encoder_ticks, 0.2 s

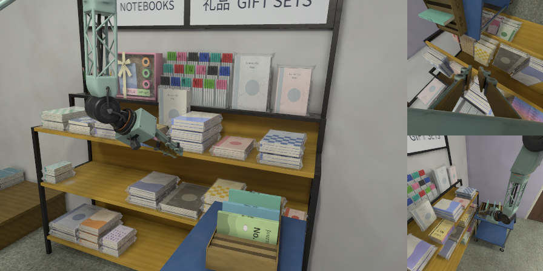R joints -19 45 136 -4 -57 -34, 782 285 243, 76 33 -56, -62 64 -46, 21. Torso joints 153. Base. Camera 542 -752 590, 31 91 -26, 95 -31 4
1829,2564,3599,2000,1397,1665,21,153,0,0,2048

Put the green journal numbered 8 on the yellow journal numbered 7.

1863,2525,3548,2030,1585,1772,21,153,0,0,2048
